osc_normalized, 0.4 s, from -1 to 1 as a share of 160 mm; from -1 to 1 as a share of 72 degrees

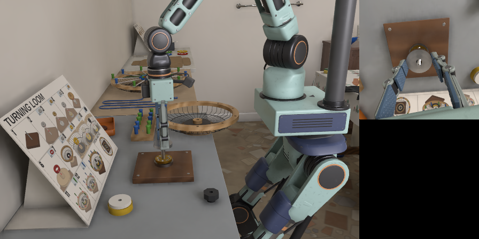R 428 177 100, 0 0 -100, -17 99 0, 54. Base. Camera 384 1102 487, -1 -94 -34, -100 2 -3

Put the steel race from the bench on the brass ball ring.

[-0.001, -0.002, -0.223, -0.001, 0.002, 0.007, 0.33, 0.000, 0.000, 0.000]
